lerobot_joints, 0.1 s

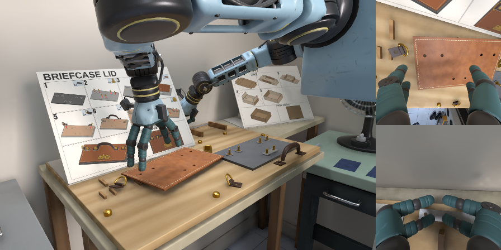R joints 82 1 -114 49 -110 40 -25, 675 5 42, 56 14 -82, 7 -99 -12, 12, tips 18 -14 109, 19 14 109, -19 14 109, -19 -14 109. L joints 69 90 -85 126 -93 71 -44, 360 326 93, 3 -14 -99, 20 -97 15, 112, tips 19 66 131, 19 -66 131, -19 -65 131, -19 66 131. Torso joints 721. Base. Camera -135 660 314, 72 -64 -26, -67 -74 -1
{"right_j1.pos": 82.1, "right_j2.pos": 1.1, "right_j3.pos": -114.3, "right_j4.pos": 49.5, "right_j5.pos": -110.2, "right_j6.pos": 39.9, "right_j7.pos": -25.2, "right_grip.pos": 11, "right_thumb_x.pos": 18.5, "right_thumb_y.pos": -13.9, "right_thumb_z.pos": 109.4, "right_index_x.pos": 18.6, "right_index_y.pos": 14.1, "right_index_z.pos": 109.2, "right_middle_x.pos": -18.6, "right_middle_y.pos": 13.9, "right_middle_z.pos": 109.1, "right_ring_x.pos": -18.6, "right_ring_y.pos": -13.8, "right_ring_z.pos": 108.9, "left_j1.pos": 69.2, "left_j2.pos": 90.3, "left_j3.pos": -84.7, "left_j4.pos": 125.9, "left_j5.pos": -93.4, "left_j6.pos": 71.1, "left_j7.pos": -43.6, "left_grip.pos": 100, "left_thumb_x.pos": 18.6, "left_thumb_y.pos": 65.8, "left_thumb_z.pos": 131.4, "left_index_x.pos": 18.6, "left_index_y.pos": -65.8, "left_index_z.pos": 131.0, "left_middle_x.pos": -18.6, "left_middle_y.pos": -65.4, "left_middle_z.pos": 131.4, "left_ring_x.pos": -18.6, "left_ring_y.pos": 65.8, "left_ring_z.pos": 130.9, "t1.pos": 721.5, "forward.pos": 0.0, "left.pos": 0.0, "turn_left.pos": 0.0}

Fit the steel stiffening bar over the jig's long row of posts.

{"right_j1.pos": 81.4, "right_j2.pos": 1.0, "right_j3.pos": -114.6, "right_j4.pos": 49.2, "right_j5.pos": -110.7, "right_j6.pos": 39.4, "right_j7.pos": -24.9, "right_grip.pos": 11, "right_thumb_x.pos": 18.5, "right_thumb_y.pos": -14.3, "right_thumb_z.pos": 109.7, "right_index_x.pos": 18.6, "right_index_y.pos": 13.8, "right_index_z.pos": 109.7, "right_middle_x.pos": -18.6, "right_middle_y.pos": 14.3, "right_middle_z.pos": 109.4, "right_ring_x.pos": -18.6, "right_ring_y.pos": -14.4, "right_ring_z.pos": 109.4, "left_j1.pos": 69.2, "left_j2.pos": 90.3, "left_j3.pos": -84.7, "left_j4.pos": 125.9, "left_j5.pos": -93.4, "left_j6.pos": 71.1, "left_j7.pos": -43.6, "left_grip.pos": 100, "left_thumb_x.pos": 18.6, "left_thumb_y.pos": 66.0, "left_thumb_z.pos": 131.3, "left_index_x.pos": 18.6, "left_index_y.pos": -65.9, "left_index_z.pos": 131.0, "left_middle_x.pos": -18.6, "left_middle_y.pos": -65.5, "left_middle_z.pos": 131.5, "left_ring_x.pos": -18.6, "left_ring_y.pos": 65.8, "left_ring_z.pos": 130.9, "t1.pos": 721.5, "forward.pos": 0.0, "left.pos": 0.0, "turn_left.pos": 0.0}
